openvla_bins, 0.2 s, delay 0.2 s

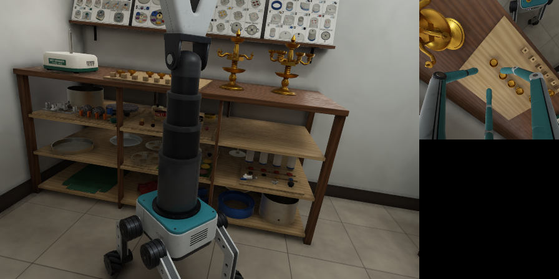R -96 -544 1449, -6 91 42, -100 -3 -8, 62, tips 0 -37 200, 33 19 199, -32 18 199. Base. Camera 1016, 10 -94 -33

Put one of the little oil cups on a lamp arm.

124 166 142 133 110 118 90 128 128 128 128 128 128 128 128 128 128 128 128
